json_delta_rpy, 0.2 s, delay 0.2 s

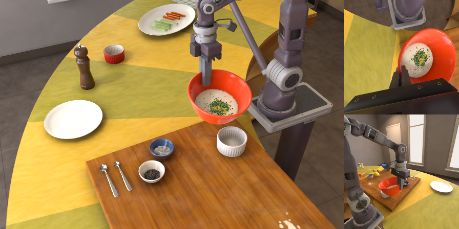R 338 -92 1099, 0 11 -99, 0 99 11, 4. Camera 798 703 1771, -30 -69 -66, -91 41 -1

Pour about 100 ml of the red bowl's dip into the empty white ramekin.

{"arm": {"position": {"x": -0.4, "y": -0.5, "z": -0.1}, "grip": 0.00}}
